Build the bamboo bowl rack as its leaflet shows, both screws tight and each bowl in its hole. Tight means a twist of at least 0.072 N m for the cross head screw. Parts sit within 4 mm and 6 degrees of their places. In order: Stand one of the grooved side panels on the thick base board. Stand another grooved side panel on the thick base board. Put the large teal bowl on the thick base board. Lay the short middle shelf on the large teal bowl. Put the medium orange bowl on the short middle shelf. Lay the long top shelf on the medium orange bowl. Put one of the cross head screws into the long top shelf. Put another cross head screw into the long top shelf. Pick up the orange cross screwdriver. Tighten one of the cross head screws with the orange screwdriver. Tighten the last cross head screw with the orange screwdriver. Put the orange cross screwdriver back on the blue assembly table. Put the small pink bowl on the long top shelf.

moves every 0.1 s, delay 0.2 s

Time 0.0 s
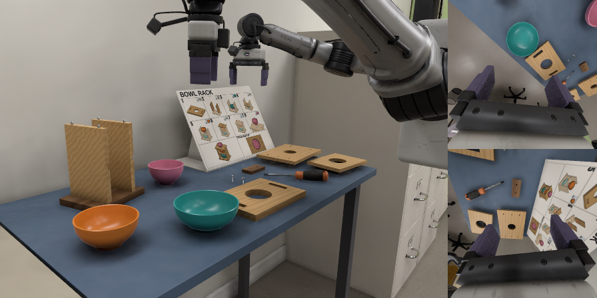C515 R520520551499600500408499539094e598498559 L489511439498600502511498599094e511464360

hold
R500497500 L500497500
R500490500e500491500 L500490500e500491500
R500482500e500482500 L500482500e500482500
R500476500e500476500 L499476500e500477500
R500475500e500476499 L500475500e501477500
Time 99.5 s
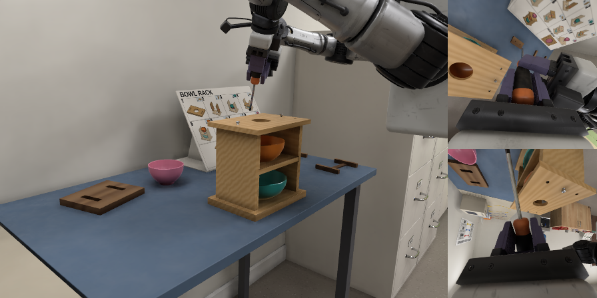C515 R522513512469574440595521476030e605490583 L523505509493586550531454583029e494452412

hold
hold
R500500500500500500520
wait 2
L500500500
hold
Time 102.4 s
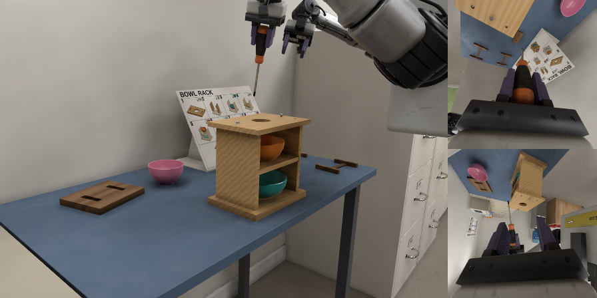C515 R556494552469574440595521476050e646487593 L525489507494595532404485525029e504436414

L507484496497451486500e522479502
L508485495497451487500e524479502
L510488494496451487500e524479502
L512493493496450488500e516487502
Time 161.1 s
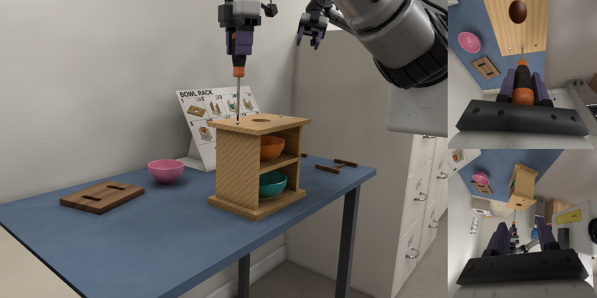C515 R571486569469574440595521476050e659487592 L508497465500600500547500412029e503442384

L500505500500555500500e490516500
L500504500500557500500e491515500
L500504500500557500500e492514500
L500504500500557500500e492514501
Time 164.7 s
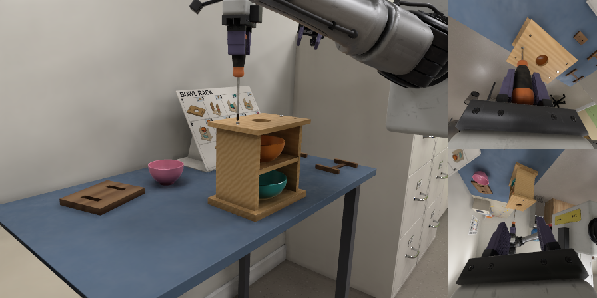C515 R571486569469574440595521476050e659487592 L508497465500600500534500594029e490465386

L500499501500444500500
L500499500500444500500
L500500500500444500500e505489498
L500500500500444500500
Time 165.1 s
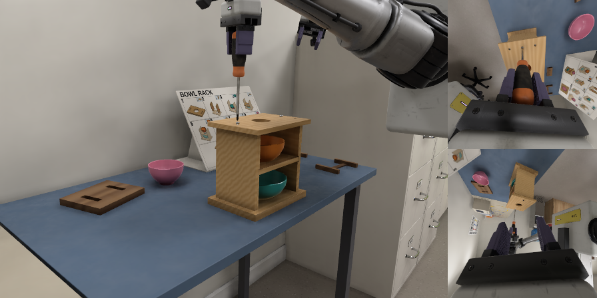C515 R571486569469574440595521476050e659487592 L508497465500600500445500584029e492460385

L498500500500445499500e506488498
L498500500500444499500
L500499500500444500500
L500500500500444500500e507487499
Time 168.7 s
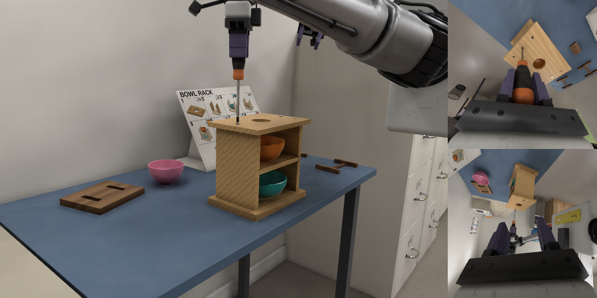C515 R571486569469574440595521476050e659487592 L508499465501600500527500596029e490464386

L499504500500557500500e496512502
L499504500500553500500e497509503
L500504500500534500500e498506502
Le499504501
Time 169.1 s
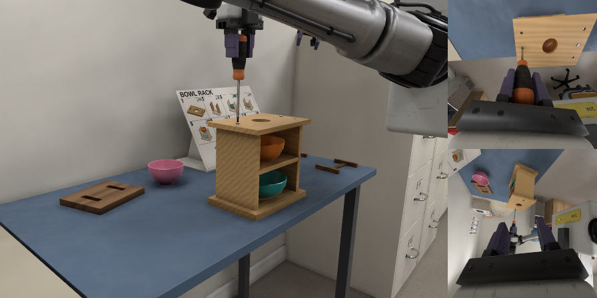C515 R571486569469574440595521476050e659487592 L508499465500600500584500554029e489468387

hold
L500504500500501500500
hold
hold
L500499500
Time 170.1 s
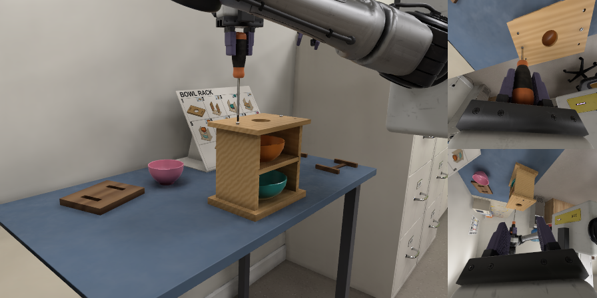C515 R571486569469574440595521476050e659487592 L508497465500600500592500540029e488469387

L500500500500444500500e505488498
L500500500500444500500
L500499500500444500500
L501499500500444500500e504490499
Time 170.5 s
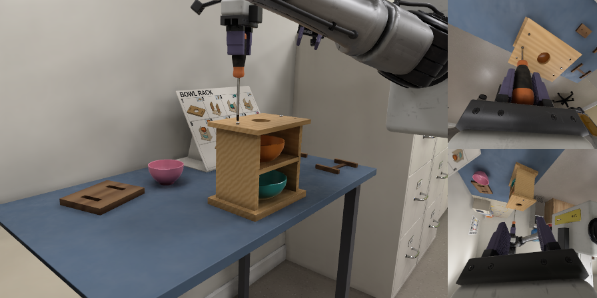C515 R571486569469574440595521476050e659487592 L508497465500600500544500590029e490465386

L501500501500444500500
L500500501500444500500e505488499
L498500500500444499500
L500499500500444500500e506488498
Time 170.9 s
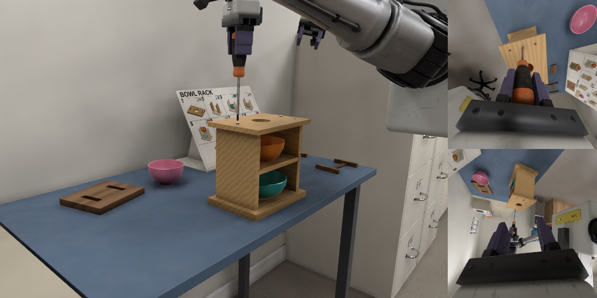C515 R571486569469574440595521476050e659487592 L508497465500600500454499589029e492460385

L500500500500445500500
L500500500500444500500e507487499
L498500500500444499500
L500499500500445500500e507487499
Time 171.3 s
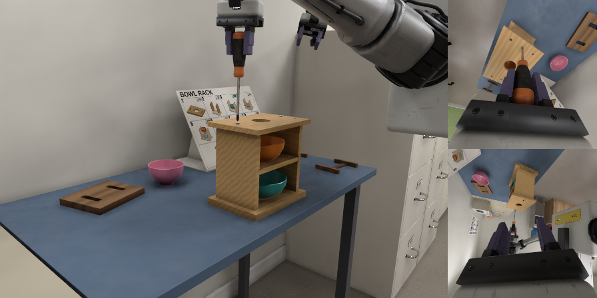C515 R571486569469574440595521476050e659487592 L508497465500600500403500526029e494456385

L500499500500444500500
L500500500500444500500e508487499
L500500500500444500500
L500499500500444500500e509486499
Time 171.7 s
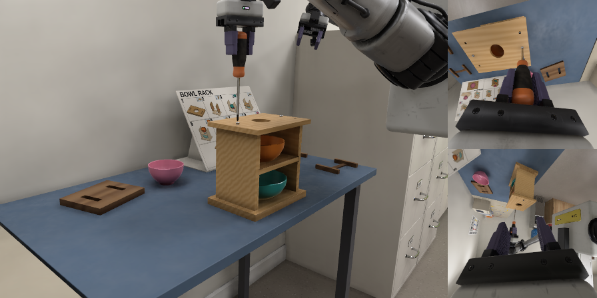C515 R571486569469574440595521476050e659487592 L508497465500600500416500446029e497451384

L500499500500444500500
L500500500500445500500e509485499
L500500500500445500500
L499500499500448500500e503496499
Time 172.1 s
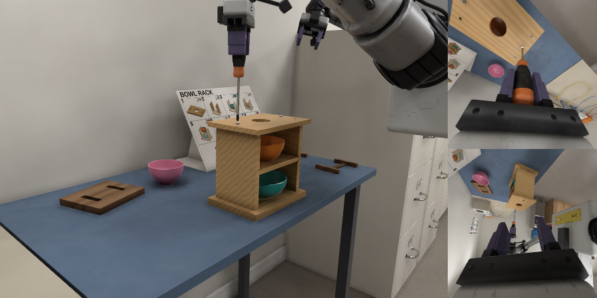C515 R571486569469574440595521476050e659487592 L508497465500600500483500401029e501445384

L500504500500467500500
L500508500500492500500
L500507500500521500500
L500505500500543500500
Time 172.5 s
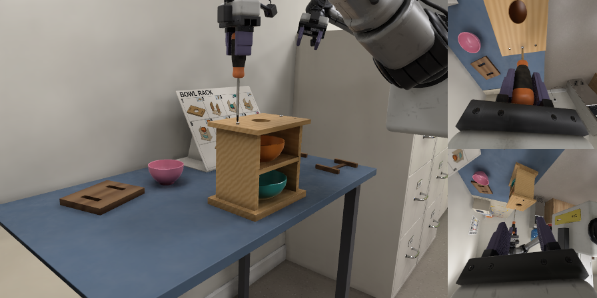C515 R571486569469574440595521476050e659487592 L508498465500600500549500413029e502442384

L500505500500554500500
L500504500500557500500e491514499
L500504500500557500500e492513499
L500504500500557500500e493512500
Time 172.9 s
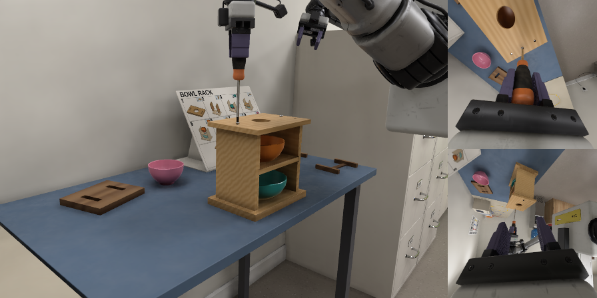C515 R571486569469574440595521476050e659487592 L508499465500600500500500400029e499447384

L500504500500557500500
L500504500500557500500
L500504500500556500500e493513500
L500504500500557500500e494511500
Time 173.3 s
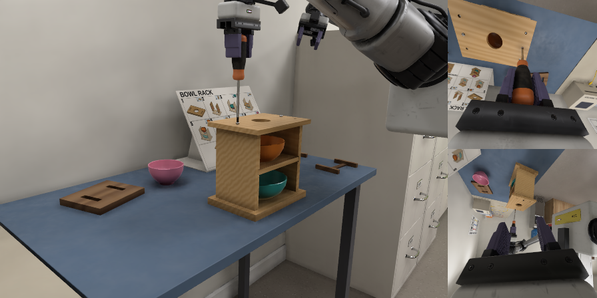C515 R571486569469574440595521476050e659487592 L508499465500600500426500432029e496452384

L501504498501557501500e495512500
L501504499501557501500e494513500
L499504500500557500500e494512502
L499504500500557500500e497507502
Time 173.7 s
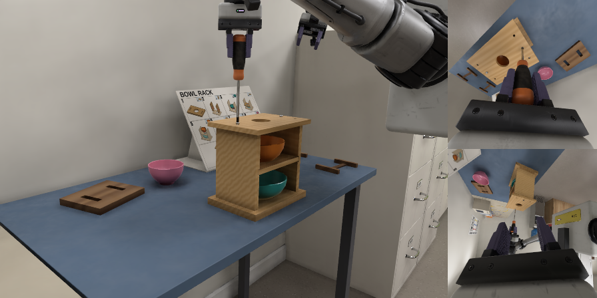C515 R571486569469574440595521476050e659487592 L508499465500600500400500508029e494457385

L501504500500557501500e497507501
L501504499501557501500e497508501
L501504500500557501500
L499504500500557500500
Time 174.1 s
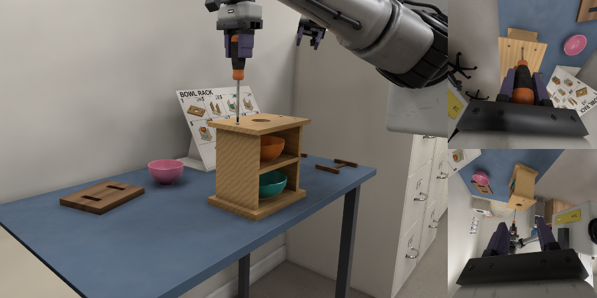C515 R571486569469574440595521476050e659487592 L508499465500600500439500579029e492460385

L500504500500557500500e495512501
L499504499501557500500e497510501
L501504499501557501500e497510502
L501504500500557501500e496510501
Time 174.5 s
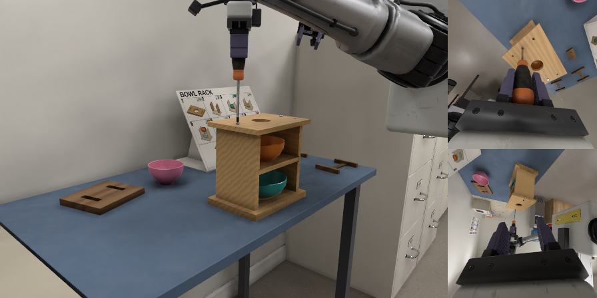C515 R571486569469574440595521476050e659487592 L508499465500600500516500599029e490464386

L499504500500557500500e496511502
L500504500500553500500e496511501
L500504500500534500500
L500504500500514500500
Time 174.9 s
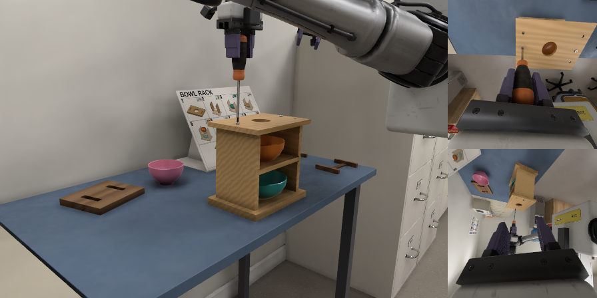C515 R571486569469574440595521476050e659487592 L508499465500600500578500563029e489468387

hold
hold
L500499500
L500495500500496500500
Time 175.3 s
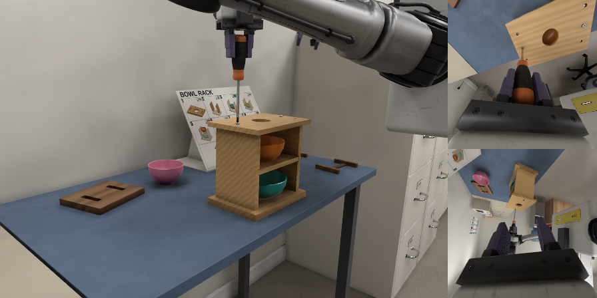C515 R571486569469574440595521476050e659487592 L508499465500600500596500527029e488470387

L500494500500477500500
L500496500500457500500e504489498
L500499500500447500500e504489497
L500500500500444500500
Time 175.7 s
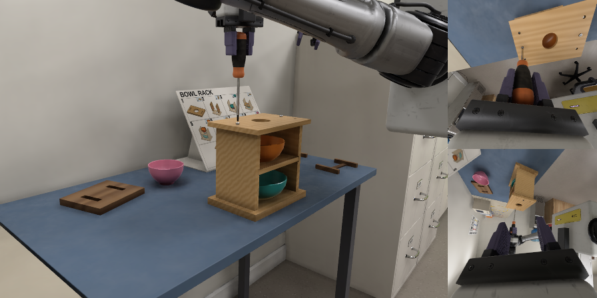C515 R571486569469574440595521476050e659487592 L508497465500600500588500548029e488469387

L500500500500444500500e504490498
L500500500500444500500
L501500500500444500500
L501500500500444500500e505489498
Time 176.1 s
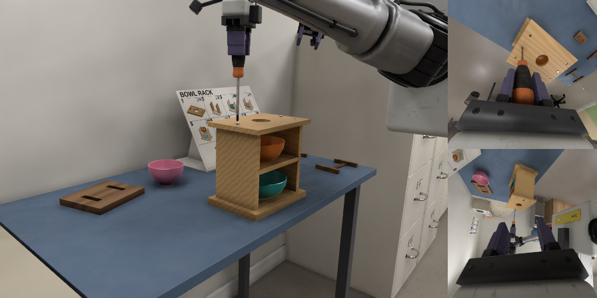C515 R571486569469574440595521476050e659487592 L508497465500600500535500594029e490464386

L500499500500444500500
L500499500500445500500e506488499
L500500500500444500500
L500500500500444500500e506488499
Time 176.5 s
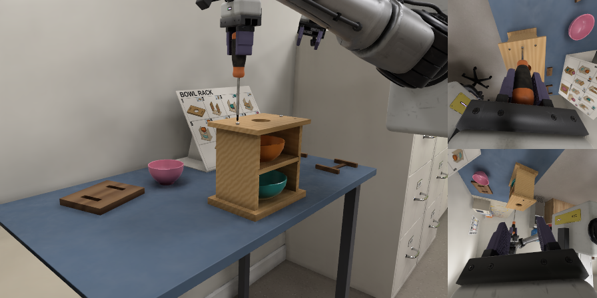C515 R571486569469574440595521476050e660487592 L508497465500600500445500583029e492460385

L499500500500444499500
L498499500500444499500
L500499501500444500500e506488499
L500500500500444500500
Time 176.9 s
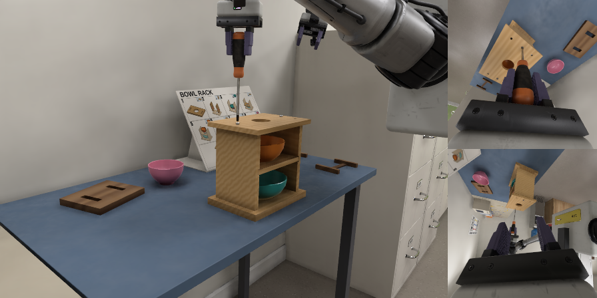C515 R571486569469574440595521476050e659487592 L508498465500600500401500516029e494455384

L500500500500444500500e508486499
L500500500500445500500
L500499500500444500500e509486500
L499500499500444499500
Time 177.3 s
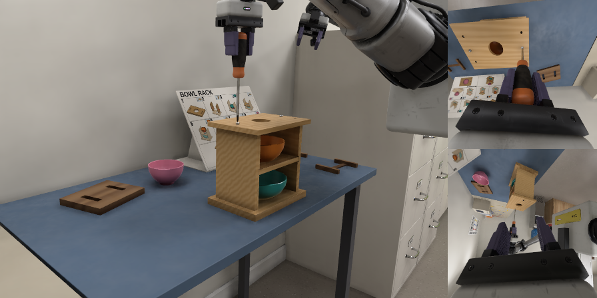C515 R571486569469574440595521476050e659487592 L508497465500600500421500438029e497451384

L500499500500444500500e509485500
L500500499500444500500
L500500500500444500500
L500501500500448500500e504495500
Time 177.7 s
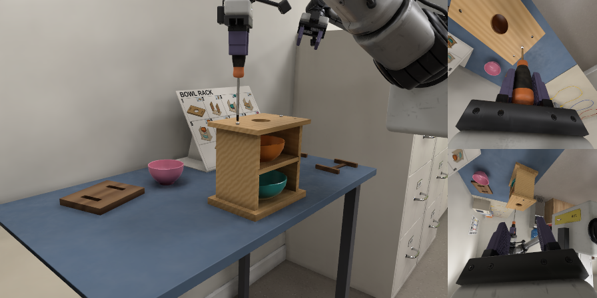C515 R571486569469574440595521476050e659487592 L508497465500600500482500402029e501445384

L500504500500467500500
L500508500500492500500
L500506500500521500500
L500505500500544500500
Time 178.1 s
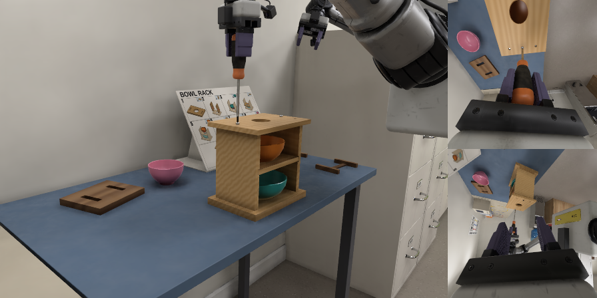C515 R571486569469574440595521476050e659487592 L508499465500600500550500413029e502442384

L500505500500555500500
L500504500500556500500e491514500
L500504500500557500500e493512500
L500504500500557500500e492513501
